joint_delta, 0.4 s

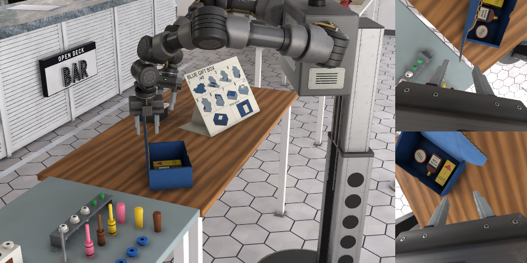R joints 100 31 -124 95 -41 6 -80, 587 -191 212, 15 30 -94, 82 -58 -5, 51. L joints 106 16 -128 75 -52 26 -110, 632 182 263, 1 -14 -99, -99 -12 0, 50. Torso joints 846. Base. Camera 499 1785 924, -2 -92 -39, -100 2 -1

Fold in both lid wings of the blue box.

R509424440237540800137500 L500499500499500500502500 B500500500
